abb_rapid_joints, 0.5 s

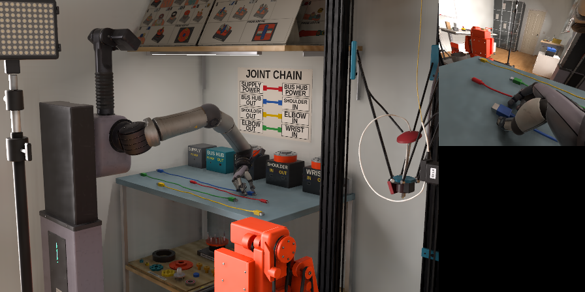R joints 110 22 24 68 122 99 33, 470 -322 872, 1 -61 -79, -100 -1 0, 16, tips 13 19 105, 13 60 105, 5 36 62, -8 34 55. Torso joints 733. Base. Camera -1001 -1725 1401, 67 72 -17, 73 -68 0
MoveAbsJ [109.9,21.5,24.1,67.7,121.5,98.9,33.4], vmax, fine, tool0;
g_MoveTo 16.4;
Set_thumb [12.7,19.0,104.5];
Set_index [12.7,59.5,105.0];
Set_middle [5.2,36.5,62.4];
Set_ring [-8.4,33.7,55.5];
Set_torso [732.9];
Set_base [0.0,0.0,0.0];

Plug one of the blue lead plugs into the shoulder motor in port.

MoveAbsJ [109.8,21.5,24.1,67.7,121.5,98.9,33.4], vmax, fine, tool0;
g_MoveTo 4.7;
Set_thumb [12.2,27.9,104.6];
Set_index [12.8,52.1,105.0];
Set_middle [5.2,36.5,62.5];
Set_ring [-8.5,33.7,55.6];
Set_base [-0.2,0.1,0.0];
